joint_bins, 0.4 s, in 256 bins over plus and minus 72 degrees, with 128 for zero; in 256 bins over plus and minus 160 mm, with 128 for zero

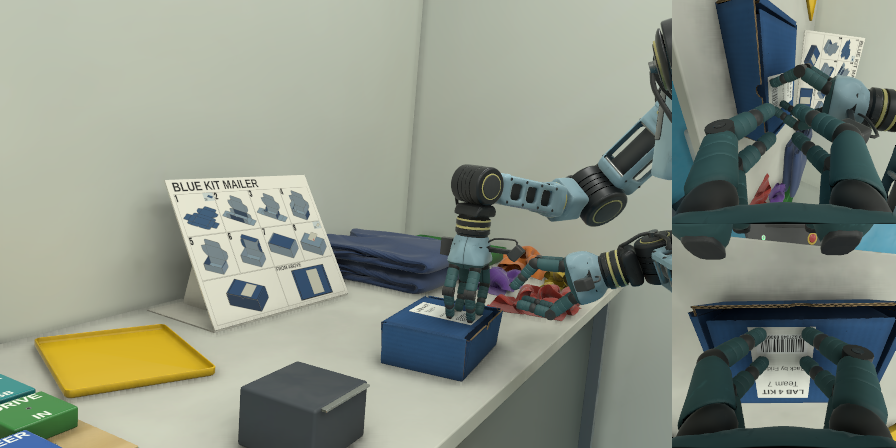R joints 35 13 -63 93 37 -98 -29, 396 -14 83, 0 0 -100, -3 100 0, 36, tips 19 -26 131, 19 26 131, -19 26 131, -19 -26 131. L joints -20 11 -68 109 -79 -71 -101, 299 -18 130, 91 2 -41, 41 1 91, 17, tips 18 17 131, 19 -17 131, -19 -17 131, -19 17 132. Torso joints 791. Base. Camera 55 1121 392, 47 -87 -15, -87 -48 6

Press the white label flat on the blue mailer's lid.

128 128 128 127 128 129 128 80 128 128 128 128 128 128 128 128 128 128 128 128 128 128 128 128 128 128 128 40 128 128 128 128 128 128 128 128 128 128 128 128 128 128 128 128
